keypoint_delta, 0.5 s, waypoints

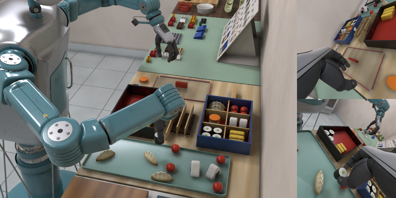R 30 704 860, 0 100 0, -3 0 100, 14, tips 15 25 124, 15 65 125, 7 44 68. L 65 679 1337, 0 100 0, -72 0 69, 40, tips 15 -20 124, 21 -74 125, 4 -74 125. Base. Camera 1590, 0 55 83, 100 1 0

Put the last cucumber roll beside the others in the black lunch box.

R402492650508500514491501481t500504499i500496499m500500501 L500500500497501503503501497t500501500i500500500m500501500 B500500500
